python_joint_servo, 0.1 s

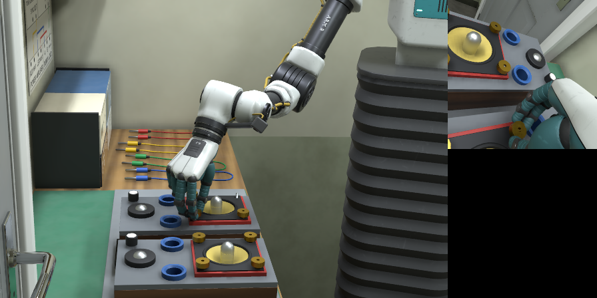R joints 24 21 75 11 -64 14, 561 -422 132, 0 1 -100, 95 -31 0, 14, tips 15 32 124, 24 62 125, 6 60 124, -9 40 61, -21 40 55. Torso joints 452. Base. Camera 1743 -95 697, -92 -21 -34, -24 97 4
arm.servo_j([0.418, 0.373, 1.313, 0.200, -1.117, 0.243])
arm.gripper.move(0.014)
arm.move_thumb(0.015, 0.032, 0.124)
arm.move_index(0.024, 0.062, 0.125)
arm.move_middle(0.006, 0.060, 0.124)
arm.move_ring(-0.009, 0.040, 0.061)
arm.move_little(-0.021, 0.040, 0.055)
torso.move(0.452)
base.move(0.000, 0.000, 0.000)

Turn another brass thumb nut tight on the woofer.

arm.servo_j([0.469, 0.262, 1.223, -0.188, -1.206, 0.733])
arm.gripper.move(0.000)
arm.move_thumb(0.017, 0.047, 0.119)
arm.move_index(0.023, 0.055, 0.123)
arm.move_middle(0.006, 0.054, 0.122)
arm.move_ring(-0.010, 0.040, 0.058)
arm.move_little(-0.021, 0.041, 0.054)
